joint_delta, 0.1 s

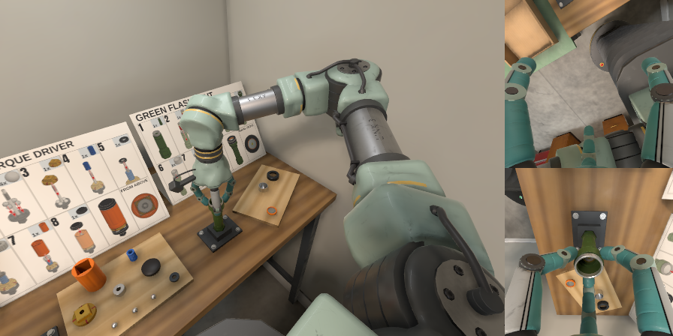R joints 106 54 -111 113 -113 95 -121, 452 -286 127, 0 0 -100, 86 -51 0, 35, tips 0 -26 147, 22 13 147, -23 13 147. L joints 116 43 -59 134 -92 137 -37, 247 192 366, 0 0 -100, 0 -100 0, 142, tips 0 82 147, 71 -41 147, -71 -41 147. Torso joints 416. Base. Head -44 39. Camera 87 -60 582, 56 -54 -63, -70 -72 0

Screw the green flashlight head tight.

R498500504499499503529485t500508497i490494496m509496496 B500500500
